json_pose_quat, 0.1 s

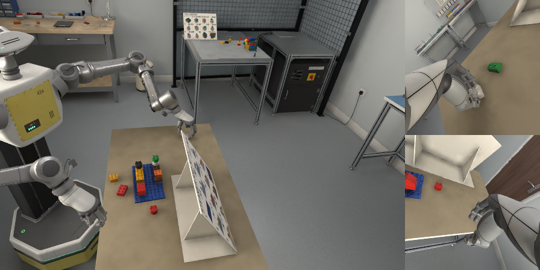R 637 -280 104, 0 0 -100, 100 1 0, 43, tips 14 21 134, 25 80 135, 7 81 135, -11 43 71. L 683 406 24, 0 0 -100, -98 -20 0, 30, tips 15 -26 134, 26 -72 136, 7 -74 136, -11 -44 71. Base. Camera 1134 -664 884, -25 76 -59, 93 36 7
{"right": {"position": [0.637, -0.280, 0.104], "rotation": [0.002, 0.705, 0.709, 0.000], "gripper": 0.043, "thumb": [0.014, 0.021, 0.134], "index": [0.025, 0.080, 0.135], "middle": [0.007, 0.081, 0.135], "ring": [-0.011, 0.043, 0.071]}, "left": {"position": [0.683, 0.406, 0.024], "rotation": [0.003, 0.775, -0.632, -0.001], "gripper": 0.030, "thumb": [0.015, -0.026, 0.134], "index": [0.026, -0.072, 0.136], "middle": [0.007, -0.074, 0.136], "ring": [-0.011, -0.044, 0.071]}, "base": [0.000, 0.000, 0.000]}

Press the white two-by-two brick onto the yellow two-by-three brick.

{"right": {"position": [0.637, -0.280, 0.103], "rotation": [0.002, 0.705, 0.710, 0.000], "thumb": [0.014, 0.021, 0.133], "index": [0.026, 0.081, 0.135], "middle": [0.007, 0.080, 0.135]}, "left": {"position": [0.683, 0.406, 0.022], "gripper": 0.014, "thumb": [0.015, -0.025, 0.134], "index": [0.026, -0.071, 0.136], "middle": [0.007, -0.068, 0.136]}}
